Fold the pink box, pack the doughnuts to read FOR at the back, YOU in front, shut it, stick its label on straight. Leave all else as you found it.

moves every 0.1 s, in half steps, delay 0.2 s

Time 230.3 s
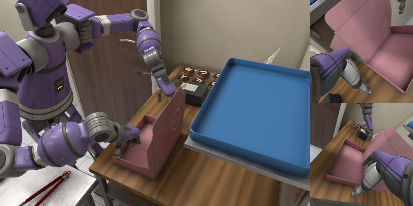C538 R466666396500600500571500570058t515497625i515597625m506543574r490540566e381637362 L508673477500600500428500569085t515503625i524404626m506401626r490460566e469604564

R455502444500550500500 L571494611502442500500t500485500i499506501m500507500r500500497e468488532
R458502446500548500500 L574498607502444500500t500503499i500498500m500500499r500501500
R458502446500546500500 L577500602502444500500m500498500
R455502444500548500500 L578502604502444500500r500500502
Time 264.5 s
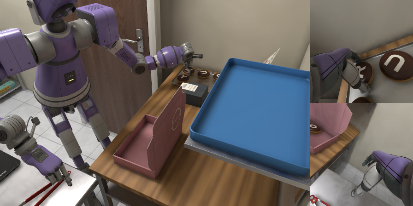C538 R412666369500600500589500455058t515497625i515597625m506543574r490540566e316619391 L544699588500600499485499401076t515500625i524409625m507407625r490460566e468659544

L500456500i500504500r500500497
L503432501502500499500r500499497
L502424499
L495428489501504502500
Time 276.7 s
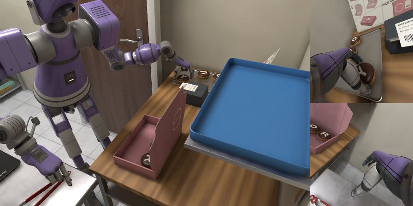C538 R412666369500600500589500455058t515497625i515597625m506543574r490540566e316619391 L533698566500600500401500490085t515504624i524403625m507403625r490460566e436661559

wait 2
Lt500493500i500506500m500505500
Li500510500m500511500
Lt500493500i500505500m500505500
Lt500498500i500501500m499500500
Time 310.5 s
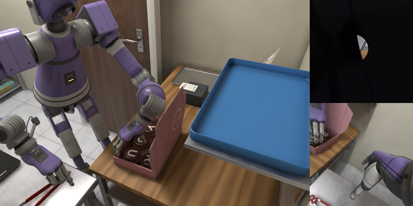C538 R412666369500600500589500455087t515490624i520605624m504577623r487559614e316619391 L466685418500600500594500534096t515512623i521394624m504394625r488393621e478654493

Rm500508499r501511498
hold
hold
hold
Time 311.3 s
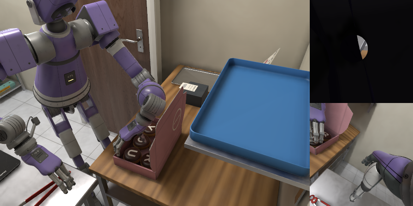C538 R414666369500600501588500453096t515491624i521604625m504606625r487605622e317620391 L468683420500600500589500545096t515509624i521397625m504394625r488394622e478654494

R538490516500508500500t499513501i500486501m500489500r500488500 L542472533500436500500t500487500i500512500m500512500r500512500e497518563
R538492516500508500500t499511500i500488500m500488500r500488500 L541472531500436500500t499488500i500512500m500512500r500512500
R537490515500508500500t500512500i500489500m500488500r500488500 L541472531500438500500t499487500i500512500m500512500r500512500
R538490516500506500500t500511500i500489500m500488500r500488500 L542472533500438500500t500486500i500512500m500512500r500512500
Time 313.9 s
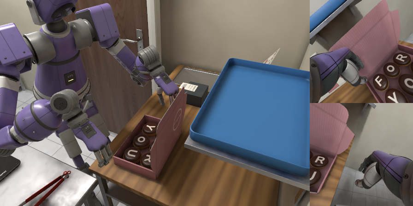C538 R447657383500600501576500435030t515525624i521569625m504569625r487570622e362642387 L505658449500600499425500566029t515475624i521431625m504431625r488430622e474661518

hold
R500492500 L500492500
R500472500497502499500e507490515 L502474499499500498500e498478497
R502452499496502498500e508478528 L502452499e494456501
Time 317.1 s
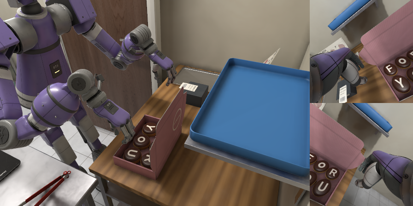C538 R466643394500600500591500458030t515525624i521569625m504569625r487570622e380632386 L502643474500600499409500542029t515475624i521431625m504431625r488430622e449644533

R573472465522518496500 L570472460483478515500
R573474465522518496500 L570474460483476513500
R570472468521518494500 L568472461483476513500
R566478469521518492500 L565476464483478513500
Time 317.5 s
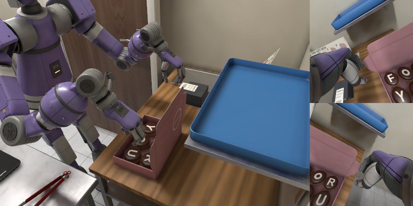C538 R479638388503599514585505448030t515525624i521569625m504569625r487570622e391627388 L514638466491599488404495529029t515475624i521431625m504431625r488430622e457638521

R555500481515514494500 L551496467486484510500
R540524493510508497500 L532522473491490505500
R522540504 L511540480496494501500
R510546508 L500546485
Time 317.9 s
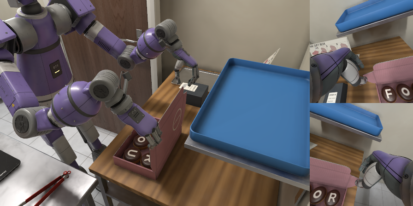C538 R491639385508596526580509441030t515525624i521569625m504569625r487570622e399623391 L525639458485596477402489517029t515475624i521431625m504431625r488430622e461633513

R502546508 L495546491
R501542504 L496544495
R501542502 L499544498
R501540502 L498540499
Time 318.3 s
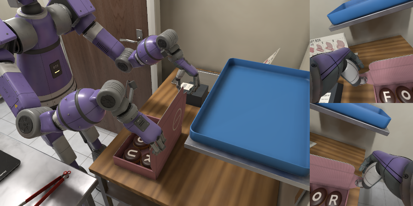C538 R492648386508596525580509441030t515525624i521569625m504569625r487570622e398627393 L524648457486596477402490517029t515475624i521431625m504431625r488430622e457637513

R501526502 L498524501
L500510500
hold
L500500500
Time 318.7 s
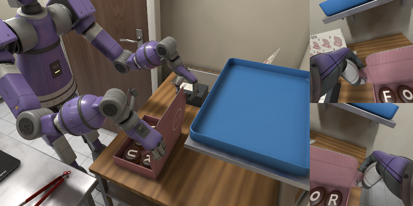C538 R492652386508596525580509441030t515525624i521569625m504569625r487570622e397629394 L524653457486596477402490517029t515475624i521431625m504431625r488430622e455639514

Rt500503500i500497500m500497500r500497500 Lt500498500i500503500m500502500r500503500
Rt500506500i500495500m500495500r500495500 Lt500496500i500505500m500505500r500505500
Ri500495500m500495500r500495500 Li500505500r500505500
Rt500505500i500494500m500495500r500495500 Lt500497500i500505500m500505500r500505500
Rt500504500i500494500m500495500r500495500 Lt500497500i500505500m500505500r500505500
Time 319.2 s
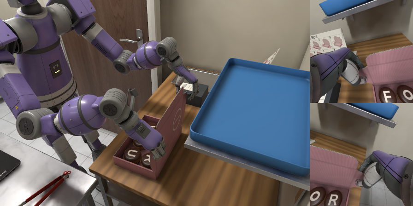C538 R492652386508596525580509441021t515529624i521565626m504565625r487566622e397629394 L524652457486596477402490517022t515472624i521435625m504435625r488434622e455639514

Rt500504500i500494500m500495500r500495500 Li500506500m500505500r500505500
Rt500504500i500494500m500495500r500494500 Lt500497500i500506500m500505500r500505500
Rt500504500i500494500m500495500r500494500 Lt500497500i500506500m500505500r500505500
Rt500505500i500494500m500495500r500494500 Lt500497500i500506500m500505500r500505500
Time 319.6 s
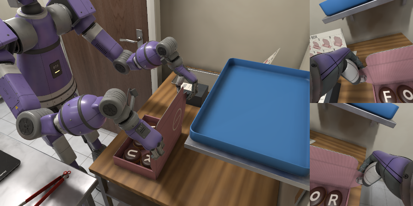C538 R492652386508596525580509441009t515534624i521558626m504559625r487559622e397629394 L524652457486596477402490517013t515469624i521442626m504441625r488441622e455639514

Rt500501500i500495500m500495500r500494500 Lt500496500i500506499m500505500r500503500
Rm500495500r500499499 Lt500496500m500505500r500499500
Rt500506498i500497498m500500499r501497499 Lt500496501i500502500m500504500
Rt501511497i500495498m500500499 Lt500496500m500500499
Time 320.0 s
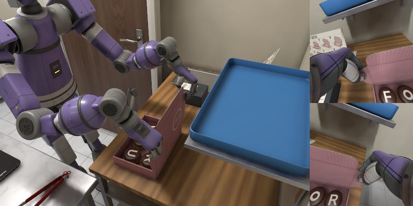C538 R492652386508596525580509441002t515535625i521552626m504553626r487554622e397629394 L524652457486596477402490517002t515465624i521449625m504446626r488444622e455639514

Rt501514495i500495497m500499498 Lt500497499i500501500m500502499r500501499
R500500500t501512496r500497499 Lt500494497i500504498m500504498
Rt501512496i499495498m500498499 Lt501491496i499506497m501506497
R500500500500504500500i499494498r500496498 L500500500500498500500
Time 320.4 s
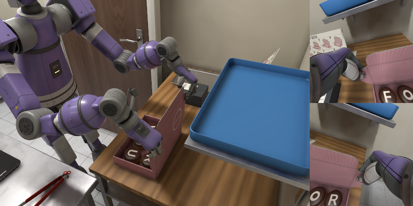C538 R492652386508596525580509441000t515538624i521550625m504553624r487554622e397629394 L524652457486596477402490517000t515463624i521450625m504446626r488443621e455639514

R496500501502516501500 L496498501501486502500t501490497i499506498m501505498
R493500504505526503500 L492498502499474504500
R489500505505532503500 L488498503500468506500
R489500507505536503500 L488500503498468507500i500505498m500506498e496502495
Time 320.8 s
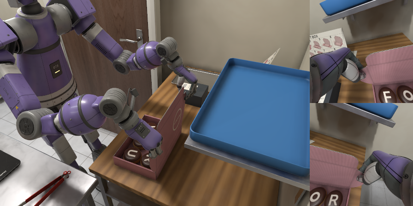C538 R491652386509596526576510436000t515538624i521549625m504553624r487553622e397630395 L524652457486596476401489511000t515462624i520450625m505447626r488444621e454640512

R491500507505536503500 L488500501498468507500e501500504
R492500508507534502500 L488500501498466507500
R492500508509534502500e507502511 L488500501495466505500e499500498
R492502508509536502500e505498503 L487502499493466506500e501500504
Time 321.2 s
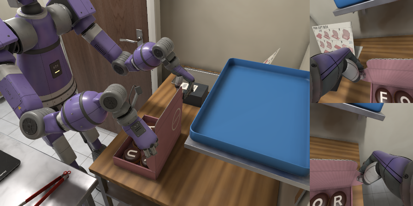C538 R489652388514595526555514418000t515538624i521549625m504553624r487554622e398632398 L522652458489595471402484485000t514463624i521451625m504447626r488443621e454640512

R489502511508536498500e496502499 L484502500493466504500e492506502
R483504515509534493500e489514505 L478504504490468501500e480516495
R480506516510534491500e485522512 L474506503487466499500e476518504
R480506518509536489500e482520511 L474506503485466500500t503490497m500506497e480516512
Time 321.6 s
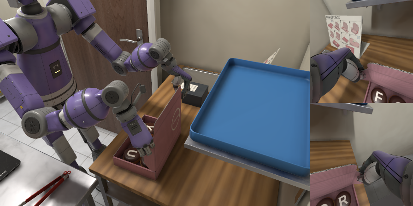C538 R487653389523594527533518408000t515538624i521550625m504553624r487553621e397632399 L519653458495593464409481463000t514463624i521451625m504447626r488443621e452641512

R482508517509534489500e481518505 L476508503485466500500e477516508
R482508517509534487500i499493497r501499500e482520509 L478510502483466498500e477518508
R482510517511534487500e482526517 L476510503481466499500e477518513
R482512517512534484500e482528524 L476510503481468499500e474518509
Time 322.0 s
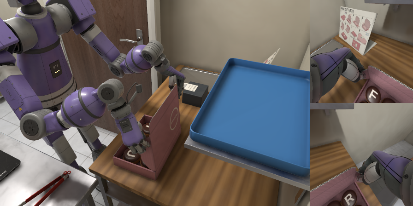C538 R483653392537589525511522403000t516538624i521551625m504552624r487552621e394636401 L514653459506589455420477444000t515463624i521451625m504448625r488444621e447645514

R480514518512530484500e474526518 L476512503481472497500e471518514
R478516518510526483500e468526513 L474514503482476495500e471518523
R479518520509524481500e463526510 L474518505481476493500e465522522
R479520520509522481500e462528514 L474518505479476493500e457524516
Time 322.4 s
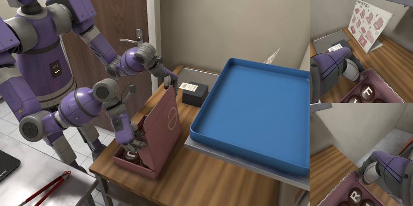C538 R480654394551583521494528404000t516538624i521551625m504553624r488553621e388642404 L510654460517583447431471434000t515464624i521451625m504448625r488444621e442648518

R481522520511522480500e460528521 L474520503478478494500t503488496i500503499m500504499e458520520
R482522517511522478500 L478520502476480494500e462516529
R483524519513520478500 L478522502476480494500e457516526
R483526519512518476500 L476524503476482494500e448520521
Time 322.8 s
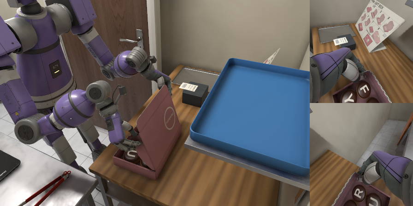C538 R476656397566574515482535408000t516537624i521551625m504553624r488553621e381647408 L505657462531574440441465427001t515465624i521451625m504447626r488444621e434652523

R476534519505510474500 L471532506478488487500e432520533
R470544521496502472500e414532536 L466542511480496481500
R467550522492498471500e404528537 L463548514482502474500
R467554522492496471500 L463552514482504474500e404506558
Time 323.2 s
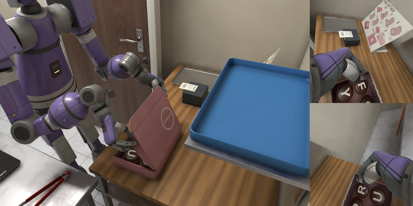C538 R471660400579560509479541411002t514535624i521550625m504554625r488553622e368653414 L500661463544561434446459427002t514465624i521451625m503446626r488444621e421656530

R470554519490496472500 L466550511482504474500t505487496i500503499m501508496
R473554516491496474500t505514497i499494498 L470550510485504477500
R485538512496496485500 L480534503490504486500
R496520507 L492516500t506488497m500510495
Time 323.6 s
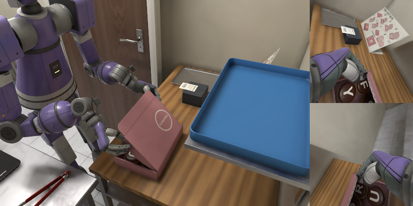C538 R464669403590544505487536408002t512535624i521550625m504555625r488554622e350656420 L494669466554543428437463431002t513464624i521450625m504445627r488444621e403656540

hold
Rt506514496m500495498
hold
hold
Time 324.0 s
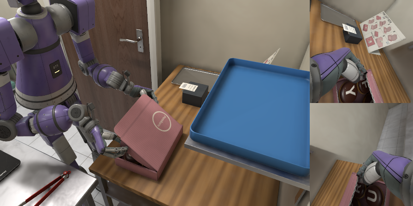C538 R463672404592539504490535407003t514535625i521551626m504555625r488554622e348656421 L492672467555539426435465433003t514465624i522450626m503445627r488444621e401656541

Lt505490498i499503499m501507497
Lt502497499i500501499m500502499
Lt500501500i500499500m500499500r500499500
Li500499500m500498500r500498500
Lt500501500i500498500m500498500r500497500
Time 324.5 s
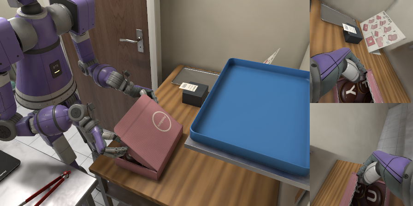C538 R463672404592539504489535407003t514536625i521551626m504555626r488554622e348656422 L492672467555539426435464433006t514467624i522448626m503444627r488443621e401656541

Lt500502500i500498500m500498500r500497500
Lt500506500i500493500m500493500r500494500
Lt501510500i501482500m500488499r500490500
Lt501507500i499485499m501487498r500493501
